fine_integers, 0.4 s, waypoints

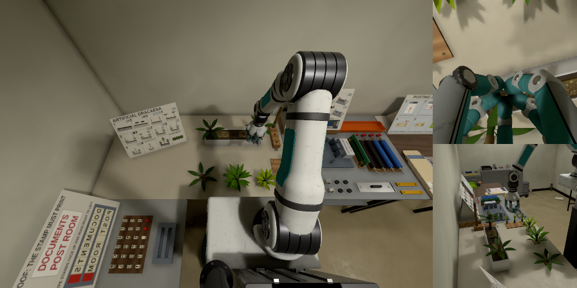R 556 -29 249, 0 0 -100, 94 34 0, 10, tips 0 -15 143, 11 -4 143, 7 9 142, -7 10 143, -12 -4 143. Base. Head 0 57. Camera 13 187 1048, 54 0 -84, 0 -100 0
55570,-2881,24947,-18104,-25659,-3,970,0,-1493,14347,1135,-407,14278,661,916,14243,-733,992,14286,-1216,-398,14261,0,0,0,-8,10004

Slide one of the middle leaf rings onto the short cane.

43644,3465,18306,-15430,-27306,-41,2267,0,-1993,14547,1845,-601,14662,1173,1591,14642,-1149,1540,14601,-1816,-598,14561,-14,-4,5,-8,10004
